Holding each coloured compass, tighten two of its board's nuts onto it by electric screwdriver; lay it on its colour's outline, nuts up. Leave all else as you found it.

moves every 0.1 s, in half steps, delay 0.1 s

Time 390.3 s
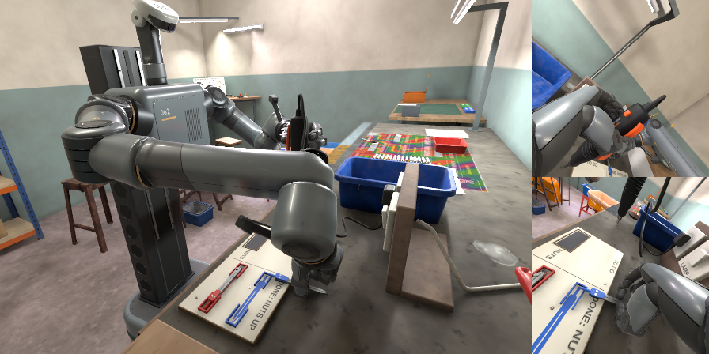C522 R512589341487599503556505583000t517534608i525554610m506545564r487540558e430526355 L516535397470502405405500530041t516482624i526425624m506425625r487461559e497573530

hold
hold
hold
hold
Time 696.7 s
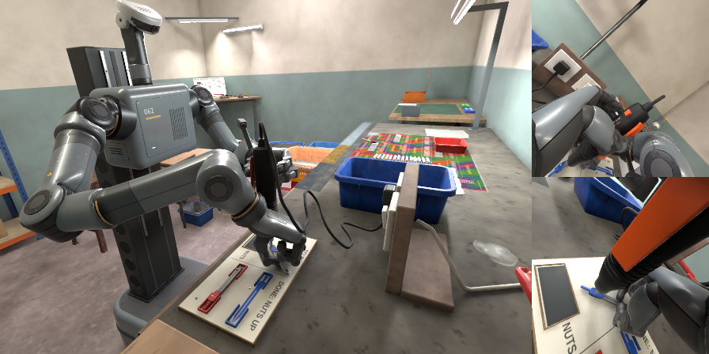C522 R502588356498600499599503511000t517534608i524553609m506545563r487539558e394559365 L497545371470499405405504530041t517481624i526424625m506424625r487462559e467581504

hold
hold
L498500500
hold
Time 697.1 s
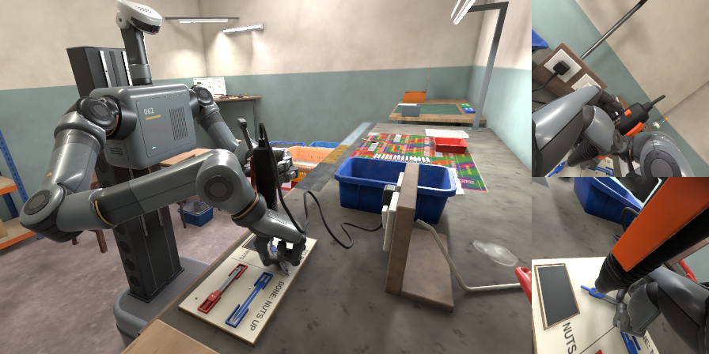C522 R502588356498600499599503511000t517534608i524553609m506545563r487539558e394559365 L497545371470499405405504530041t517481624i526424625m506424625r487462559e467581503

L500498500
hold
hold
hold
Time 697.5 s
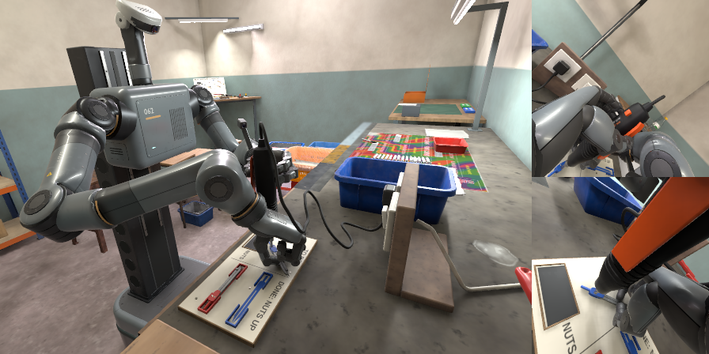C522 R502588356498600499599503511000t517534608i524553609m506545563r487539558e394559366 L497545371470499405405504530041t517481624i526424625m506424625r487462559e467581503

hold
hold
hold
hold
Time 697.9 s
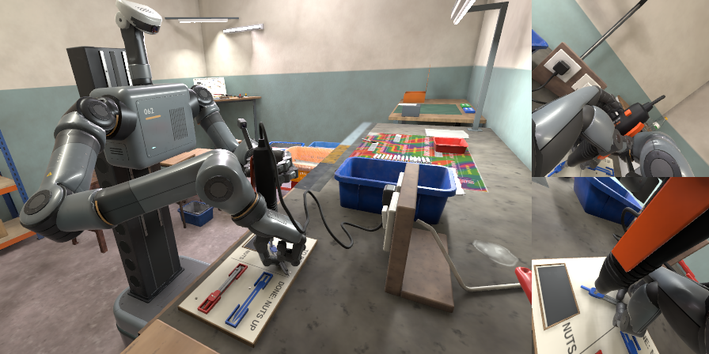C522 R502588356498600499599503511000t517534608i524553609m506545563r487539558e394559366 L497545371470499405405504530041t517481624i526424625m506424625r487462559e467581503

hold
hold
hold
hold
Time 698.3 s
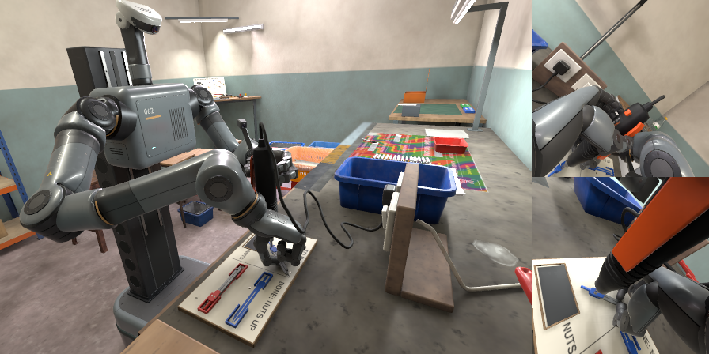C522 R502588356498600499599503511000t517534608i524553609m506545563r487539558e394559366 L497545371470499405405504530041t517481624i526424625m506424625r487462559e467581503

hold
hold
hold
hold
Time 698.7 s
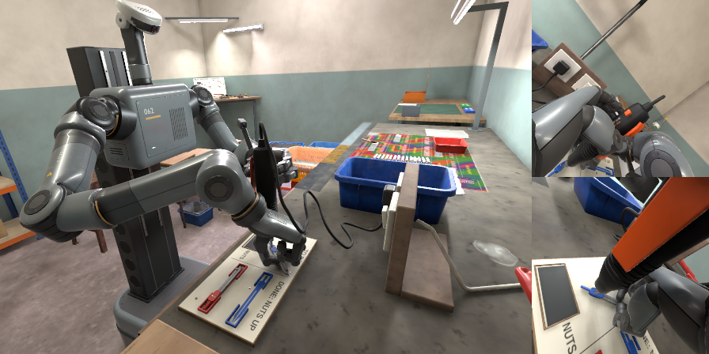C522 R502588356498600499599503511000t517534608i524553609m506545563r487539558e394559366 L497545371470499405405504530041t517481624i526424625m506424625r487462559e467581503

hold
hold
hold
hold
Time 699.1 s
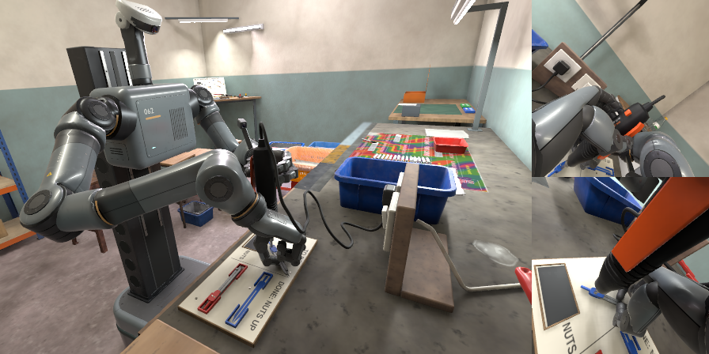C522 R502588356498600499599503511000t517534608i524553609m506545563r487539558e394559366 L497545371470499405405504530041t517481624i526424625m506424625r487462559e467581503

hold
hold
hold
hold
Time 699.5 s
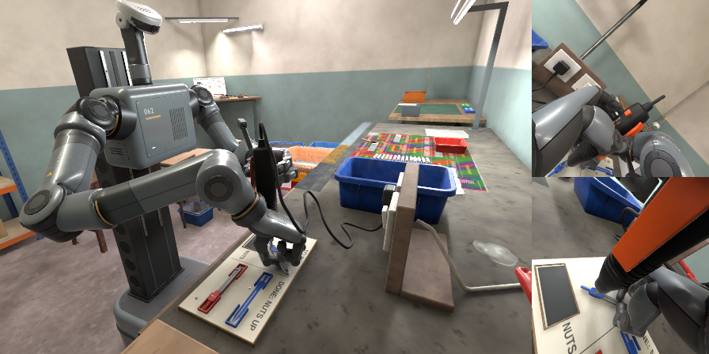C522 R502588356498600499599503511000t517534608i524553609m506545563r487539558e394559366 L497545371470499405405504530041t517481624i526424625m506424625r487462559e467581503

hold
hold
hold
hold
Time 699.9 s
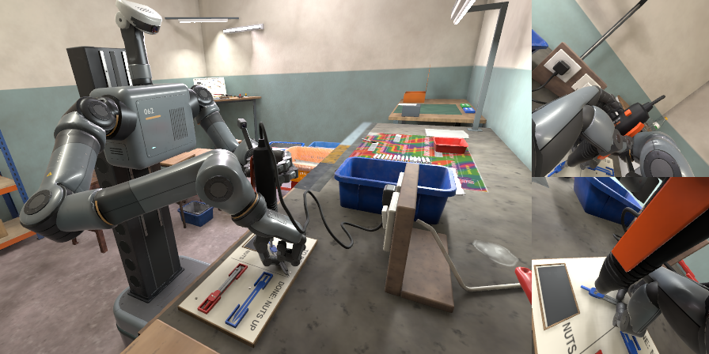C522 R502588356498600499599503511000t517534608i524553609m506545563r487539558e394559366 L497545371470499405405504530041t517481624i526424625m506424625r487462559e467581503

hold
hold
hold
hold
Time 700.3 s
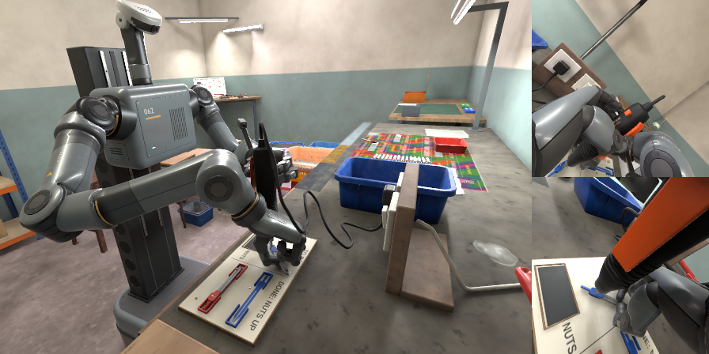C522 R502588356498600499599503511000t517534608i524553609m506545563r487539558e394559366 L497545371470499405405504530041t517481624i526424625m506424625r487462559e467581503

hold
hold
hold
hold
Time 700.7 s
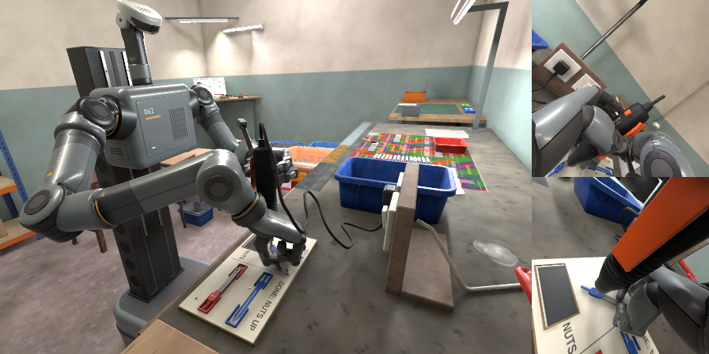C522 R502588356498600499599503511000t517534608i524553609m506545563r487539558e394559366 L497545371470499405405504530041t517481624i526424625m506424625r487462559e467581503

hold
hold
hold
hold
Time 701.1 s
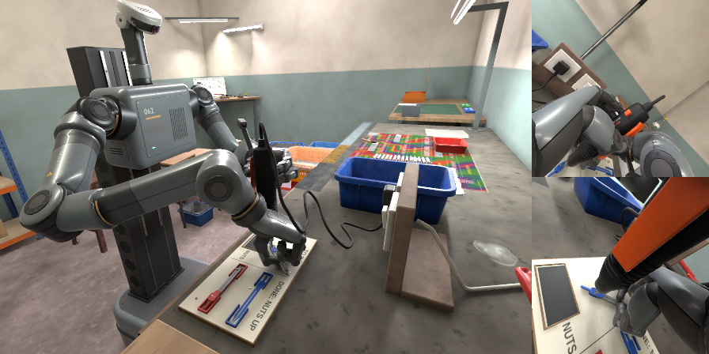C522 R502588356498600499599503511000t517534608i524553609m506545563r487539558e394559366 L497545371470499405405504530041t517481624i526424625m506424625r487462559e467581503

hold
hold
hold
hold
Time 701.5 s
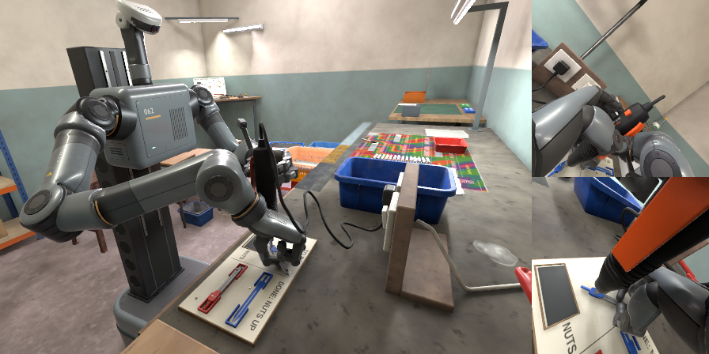C522 R502588356498600499599503511000t517534608i524553609m506545563r487539558e394559366 L497545371470499405405504530041t517481624i526424625m506424625r487462559e467581503

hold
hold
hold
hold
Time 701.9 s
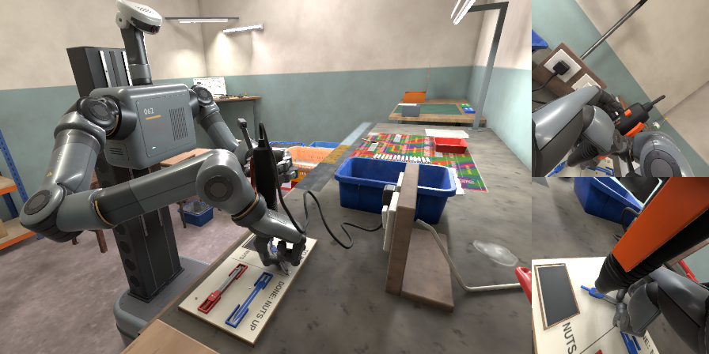C522 R502588356498600499599503511000t517534608i524553609m506545563r487539558e394559366 L497545371470499405405504530041t517481624i526424625m506424625r487462559e467581503

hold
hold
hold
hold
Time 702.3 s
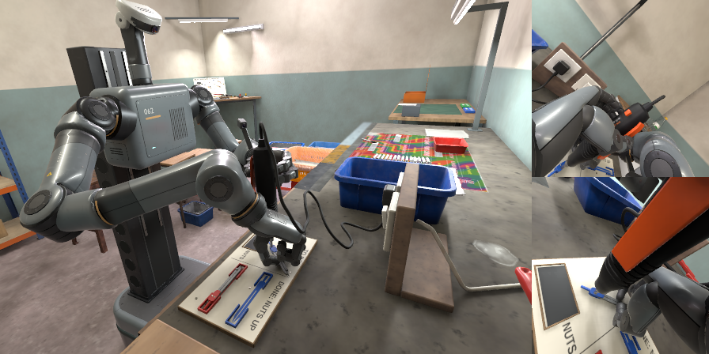C522 R502588356498600499599503511000t517534608i524553609m506545563r487539558e394559366 L497545371470499405405504530041t517481624i526424625m506424625r487462559e467581503

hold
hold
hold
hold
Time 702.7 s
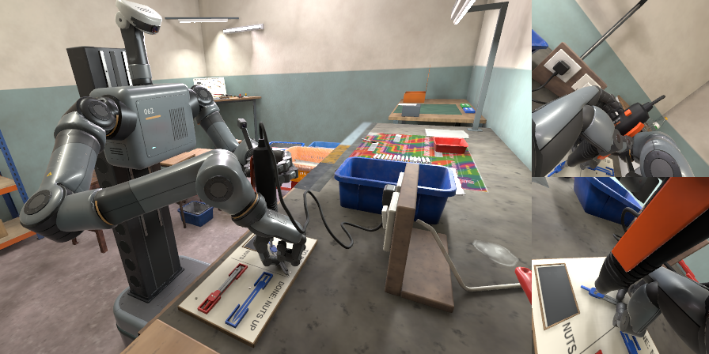C522 R502588356498600499599503511000t517534608i524553609m506545563r487539558e394559366 L497545371470499405405504530041t517481624i526424625m506424625r487462559e467581503

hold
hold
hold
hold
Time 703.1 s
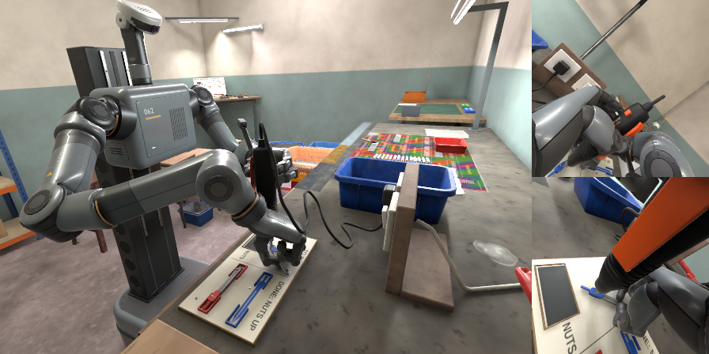C522 R502588356498600499599503511000t517534608i524553609m506545563r487539558e394559366 L497545371470499405405504530041t517481624i526424625m506424625r487462559e467581503

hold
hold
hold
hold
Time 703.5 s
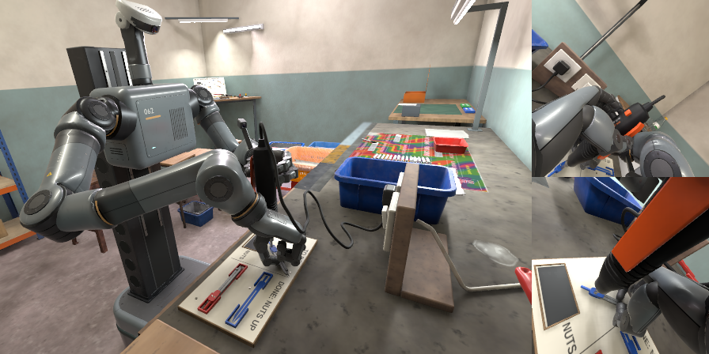C522 R502588356498600499599503511000t517534608i524553609m506545563r487539558e394559366 L497545371470499405405504530041t517481624i526424625m506424625r487462559e467581503

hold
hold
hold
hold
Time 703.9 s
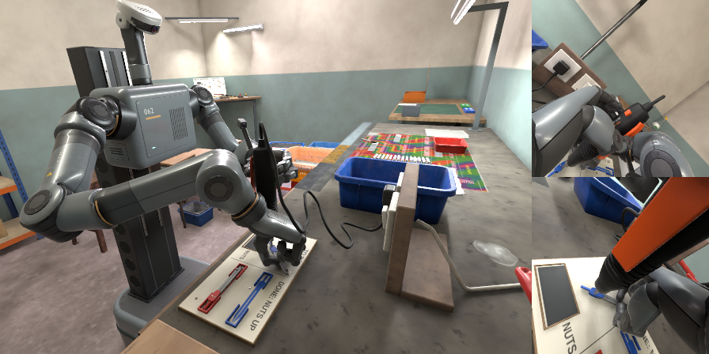C522 R502588356498600499599503511000t517534608i524553609m506545563r487539558e394559366 L497545371470499405405504530041t517481624i526424625m506424625r487462559e467581503

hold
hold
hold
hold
